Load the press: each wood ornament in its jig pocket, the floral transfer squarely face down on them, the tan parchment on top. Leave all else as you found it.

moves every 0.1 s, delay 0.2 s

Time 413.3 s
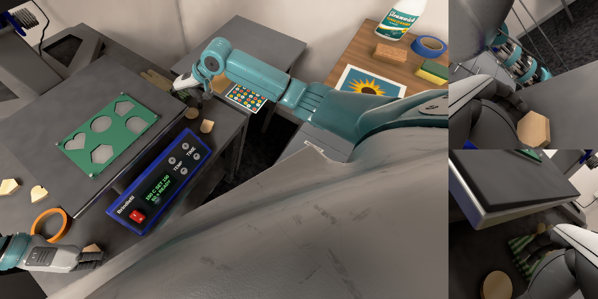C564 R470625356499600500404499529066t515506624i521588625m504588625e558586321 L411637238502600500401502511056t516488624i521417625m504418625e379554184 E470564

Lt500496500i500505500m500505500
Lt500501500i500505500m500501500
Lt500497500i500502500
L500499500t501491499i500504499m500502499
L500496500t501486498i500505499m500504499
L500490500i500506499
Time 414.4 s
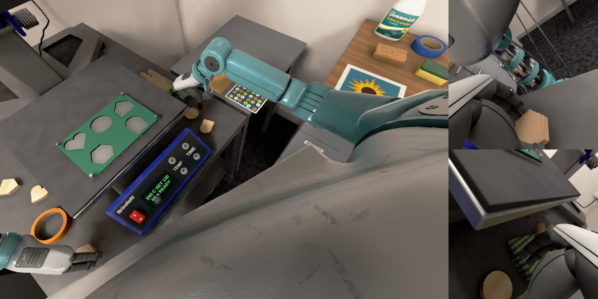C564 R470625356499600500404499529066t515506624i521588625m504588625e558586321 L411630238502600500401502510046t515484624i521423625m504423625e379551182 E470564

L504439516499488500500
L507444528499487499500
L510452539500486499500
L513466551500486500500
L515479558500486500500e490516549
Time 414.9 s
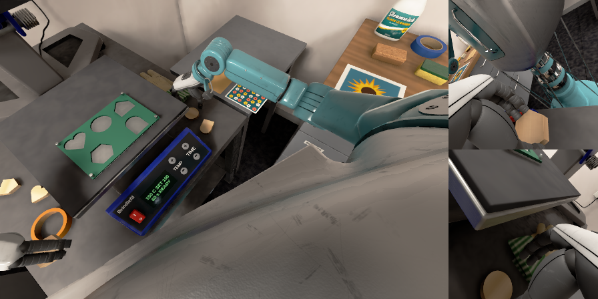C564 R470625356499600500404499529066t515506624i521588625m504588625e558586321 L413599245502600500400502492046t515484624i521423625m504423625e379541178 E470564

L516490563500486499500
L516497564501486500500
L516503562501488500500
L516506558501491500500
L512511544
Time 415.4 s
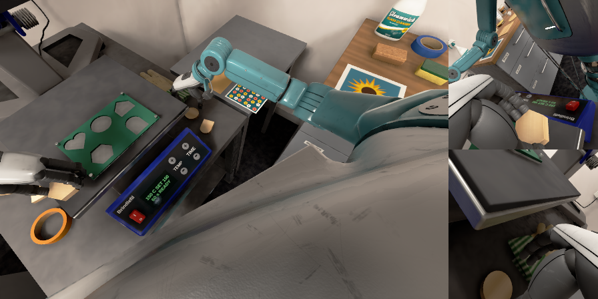C564 R470625356499600500404499529066t515506624i521588625m504588625e558586321 L421588276502600500406502467046t515484624i521423625m504423625e375549204 E470564

L507515527501498500500t500488499
R500500499 L503512512
hold
hold
hold
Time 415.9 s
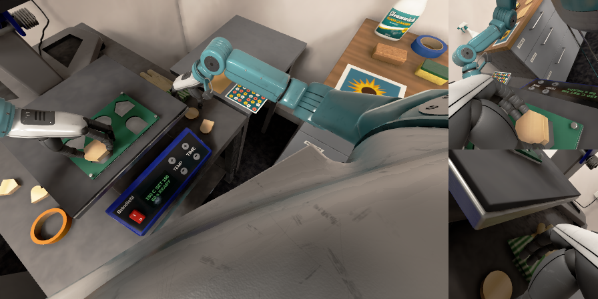C564 R470625356499600500404499529066t515506624i521588625m504588625e558586321 L426593296502600500409502459046t515484624i521424625m504423625e379555222 E470564

R500507500 L499502499
R500514500501499500500 L499504499501501501500
R500519499 L500506499
R500521499500500501500 L500506500500501500500
R500519500 L500505500
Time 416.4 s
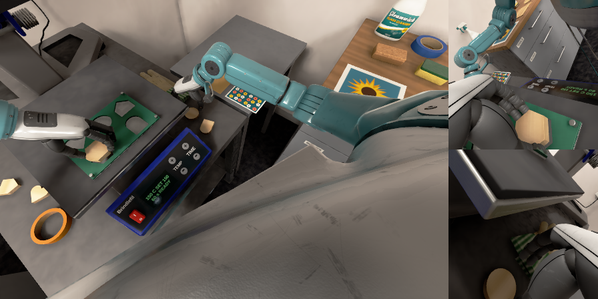C564 R470628356499600501404498528066t515506624i521588625m504588625e558587320 L426595295501600502409502460046t515484625i521424625m504423625e379555222 E470564

R500515500t500503500i500497500m500497500 L500504500
R500511500t500505500i500495500m500495500 L501502501
R500508500t500505500i500495500m500495500
R499505500t500505500i500495500m500495500 L499502501
R499503500t500504500i500495500m500495500 L498502500
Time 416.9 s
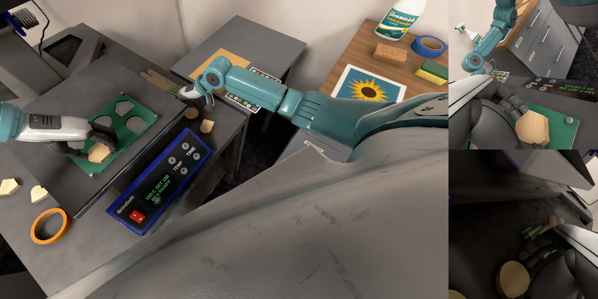C564 R470637356498600500404498528060t515510624i521584625m504584625e558589318 L426596296501600501408502460046t515484625i521424625m504423625e379556222 E470564

Rt500504500i500495500m500495500
Rt500504500i500495500m500495500
R500500500t500499500i500499500m500495500
Rt500503500i500498500m500499500
Rt500508499i500496499m500499499 Lt499491498i500506499m500504499
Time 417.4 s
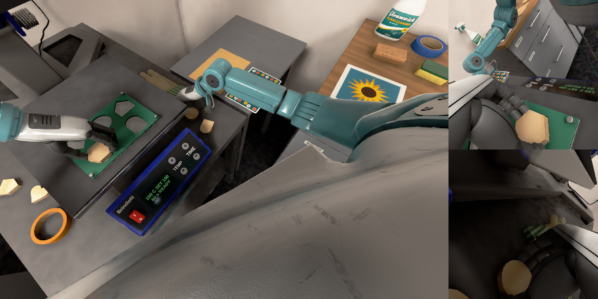C564 R469638356498600501404498528050t515513624i521578625m504578626e557590317 L426596296501600501408502460045t516484625i521424625m504423625e379556222 E470564

R500496500t500514499i500493499m500498499 L500502499t500497500i500502500m500501500
R500490500 L500502498t500501500i500499500m500499500
R500482501i500492499m500495499 L501502498t500501500i500499500m500499500
R500474501t501512498 L501502499t501502500i500498500m500498500
R500460500 Lt501503500i500498500m500498500
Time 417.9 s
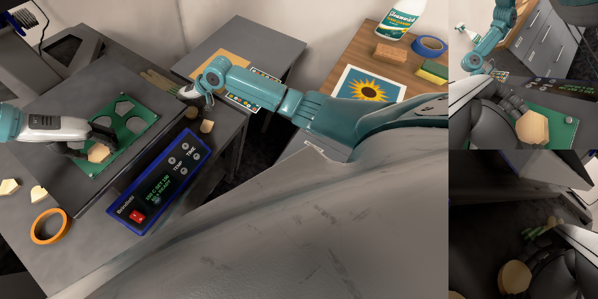C564 R470635356498600501404498528048t515515624i521578625m504578625e558589318 L426596295501600502408502460048t515485624i521422625m504422625e379556222 E470564

R500447499 L499502501t501506500i500495500m500495500
R499440499500501500500
R497439498500502500500 L499501500t500506500
R488442492 L500497499t500505500
R478448484499501500500 L499492499t500505500i500498500m500498500
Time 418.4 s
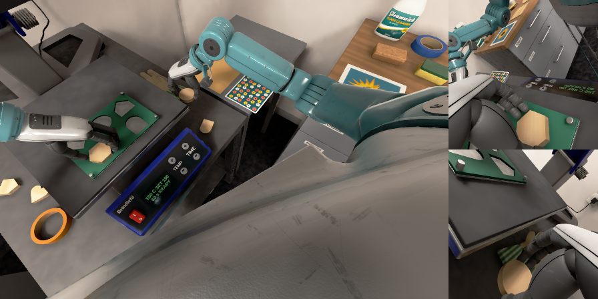C564 R469609356498600501404497529048t515515624i521578625m504578625e558583323 L426597296501600501408502460056t516488624i521417625m504417625e379556222 E470564

R466463474500502499500 L495485499t500502500
R456479467500502499500 L488482496t499500500
R451491463500502500500 L471486490500499500500t500499500e494488484
R450497462 L454491485500498500500e493488475
R450500461500501500500 L445496483500496500500e494491473
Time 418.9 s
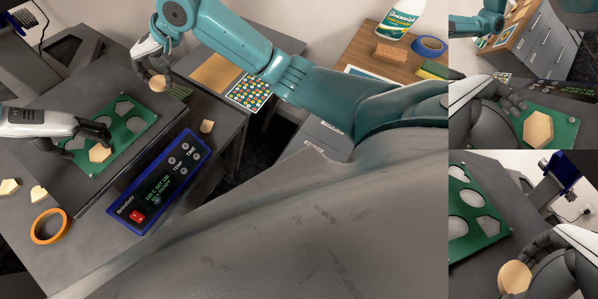C564 R453589343498600501405498532048t515515624i521578625m504578625e542575328 L422590294501600502408502460063t515493624i521415625m504415625e378554221 E470564

R450501462500502501500 L442499482499495500500e495492474
R451503463 L441500481499495500500
R455505466e463489483 L441500481500495500500
R467510474e477488491 L442501481500495500500
R481513485e490492497 L442503482500495501500
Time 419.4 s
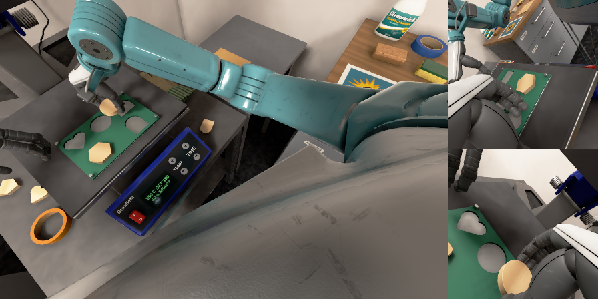C564 R426590322498600501406498535048t515515624i521578625m504578625e518573320 L392589284502600501412502453062t515492624i521415625m504415625e375549207 E470564

R493511495e497497500 L445511485499495501500
L449522487499494501500
L461538493500494500500
R500500500 L475551499500495500500
L490557505499496501500
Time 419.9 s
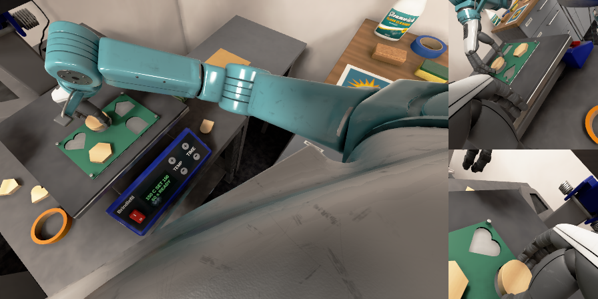C564 R419594317498600501406498535048t515515624i521578625m504578625e511570318 L362596276502600501417502444062t515492624i521415625m504415625e375548204 E470564

L500555508
L504544507500499501500
L504530505
L502515503
hold
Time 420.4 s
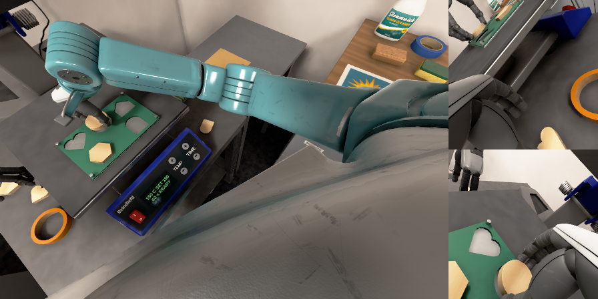C564 R419594317498600501406498535048t515515624i521578625m504578625e511570318 L359622278502600501420502440062t515492624i521415625m504415625e378559212 E470564

Rt502512499i499492499
hold
L500501500
R499502501 L500507499500499500500
R499504502500501499500e500496503 L500514498500498500500
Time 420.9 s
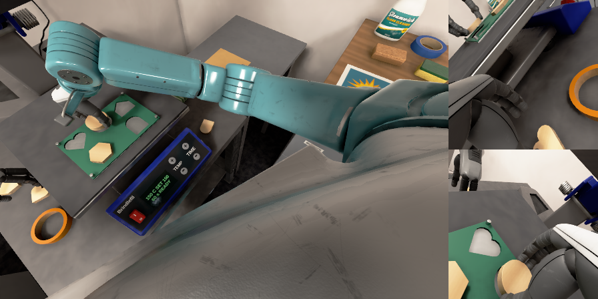C564 R419594317498600501406498535048t516515624i521578625m504577625e511570318 L359625279502600501420502440062t515492624i521415625m504415625e379561213 E470564

R499505501e501495505 L500519499
R500505500500500500500e502496504 L500521499500499500500e503505505
R500505500 L500519500
R500504500 L500515500t500497500i500503500m500503500
R499502499 L500512500t500494500i500505500m500505500
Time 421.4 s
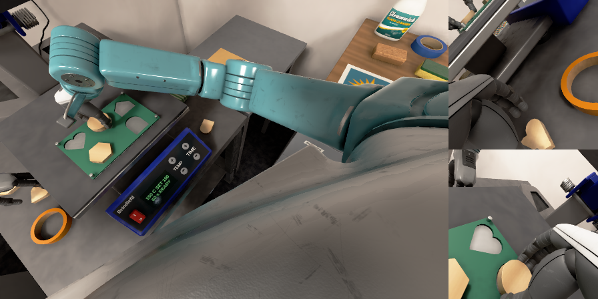C564 R419596317498600501406498535048t516515624i521578625m504577625e512568319 L359633278502600501421502438062t515492624i521415625m504415625e380563214 E470564

R499502499e500495503 L500508500m500505500
R500502499e502493506 L500505500t500495500i500505500m500505500
R502502499e503495505 L500503500t500496500i500505500m500505500
L500502500t500496500i500505500m500505500
Rt500512498 Lt500496500i500505500m500505500
